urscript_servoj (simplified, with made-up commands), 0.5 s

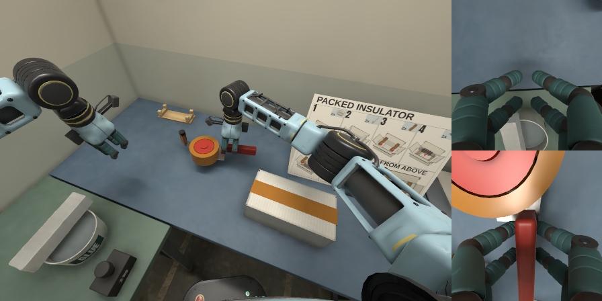R joints 69 12 -67 60 66 -95 58, 564 -71 903, -4 4 -100, 96 -26 -5, 15, tips 19 -16 131, 19 15 130, -19 15 130, -19 -16 130. L joints 90 64 -82 111 85 -91 104, 486 271 1031, 18 0 -98, -53 -84 -10, 10, tips 19 14 131, 19 -13 131, -19 -13 131, -19 13 131. Torso joints 714. Base. Head -6 50. Camera 131 -7 1410, 64 -7 -77, -10 -99 0
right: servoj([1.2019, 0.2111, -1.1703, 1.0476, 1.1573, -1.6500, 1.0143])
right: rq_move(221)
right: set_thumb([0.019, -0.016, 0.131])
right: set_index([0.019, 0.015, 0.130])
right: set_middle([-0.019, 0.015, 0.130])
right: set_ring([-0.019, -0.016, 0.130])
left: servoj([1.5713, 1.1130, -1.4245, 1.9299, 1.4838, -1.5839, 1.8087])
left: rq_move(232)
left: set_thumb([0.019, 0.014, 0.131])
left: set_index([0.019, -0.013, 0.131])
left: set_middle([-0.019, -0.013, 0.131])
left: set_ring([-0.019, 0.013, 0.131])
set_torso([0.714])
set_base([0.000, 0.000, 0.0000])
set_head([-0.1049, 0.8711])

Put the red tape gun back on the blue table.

right: servoj([1.1280, 0.1858, -1.1929, 0.9724, 1.1097, -1.5401, 0.9720])
right: rq_move(254)
right: set_thumb([0.019, 0.006, 0.120])
right: set_index([0.020, -0.017, 0.110])
right: set_middle([-0.018, -0.017, 0.111])
right: set_ring([-0.018, 0.018, 0.110])
left: set_middle([-0.019, -0.013, 0.132])
left: set_ring([-0.019, 0.014, 0.131])
set_base([0.000, 0.000, -0.0001])
